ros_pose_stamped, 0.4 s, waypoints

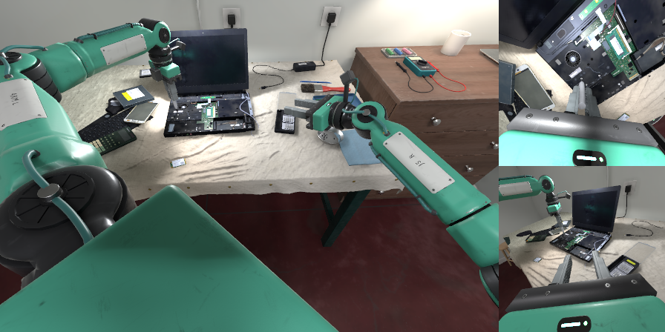R 609 333 188, -1 97 -26, 100 0 0, 40. L 473 756 108, 1 -2 -100, -1 -100 2, 12. Camera 113 56 575, 48 44 -76, 67 -74 0
right_pose: {position: {x: 0.6092, y: 0.3331, z: 0.1883}, orientation: {x: -0.561, y: -0.562, z: -0.428, w: 0.432}}
right_gripper: {position: 0.0404}
left_pose: {position: {x: 0.4734, y: 0.7561, z: 0.1075}, orientation: {x: 1.000, y: -0.007, z: 0.004, w: 0.008}}
left_gripper: {position: 0.0118}

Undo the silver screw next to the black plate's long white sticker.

right_pose: {position: {x: 0.6089, y: 0.3330, z: 0.1887}, orientation: {x: -0.561, y: -0.562, z: -0.428, w: 0.432}}
left_pose: {position: {x: 0.4730, y: 0.7545, z: 0.1114}, orientation: {x: 0.924, y: -0.381, z: 0.006, w: 0.007}}
left_gripper: {position: 0.0004}
